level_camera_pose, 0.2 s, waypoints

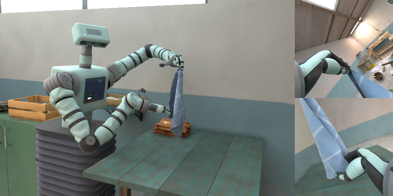R 113 297 1365, 65 41 63, 70 0 -72, 28, tips 13 19 104, 18 60 105, 3 59 106. L 163 75 1371, 10 66 -74, -9 75 66, 0, tips 12 -36 105, 20 -41 105, 3 -40 107. Base. Camera 1324, 0 16 99, 100 -3 0
R528574591565541563570500428028t500500500i500500500m500500500 L541519593510566426491575566000t500500500i500500500m500500500 B500500500

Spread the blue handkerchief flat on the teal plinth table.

R528574591565542564570500428028 Lt502486495i498508497m501505497
